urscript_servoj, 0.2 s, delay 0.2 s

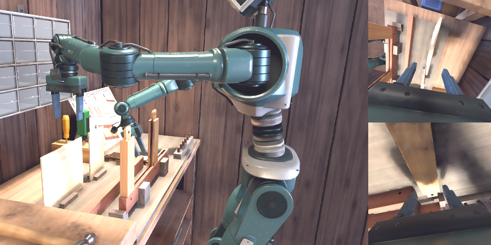R joints 70 21 -99 53 98 -87 -149, 473 -183 820, -43 0 -90, 0 -100 0, 64. L joints 87 27 -79 66 83 -97 -51, 579 180 1055, 0 0 -100, 100 0 0, 64. Torso joints 465. Base. Camera 51 1006 1279, 19 -95 -24, -98 -21 5
servoj([1.2132, 0.3644, -1.7286, 0.9173, 1.7114, -1.5180, -2.5988]) # right
rq_move(107) # right
servoj([1.5108, 0.4674, -1.3816, 1.1591, 1.4544, -1.6988, -0.8888]) # left
rq_move(108) # left
set_torso([0.465])
set_base([0.000, 0.000, 0.0000])

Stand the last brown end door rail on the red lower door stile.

servoj([1.1634, 0.3194, -1.7253, 0.8217, 1.6924, -1.4869, -2.6482]) # right
servoj([1.5108, 0.4666, -1.3817, 1.1577, 1.4544, -1.6989, -0.8894]) # left
set_base([0.000, 0.000, 0.0001])
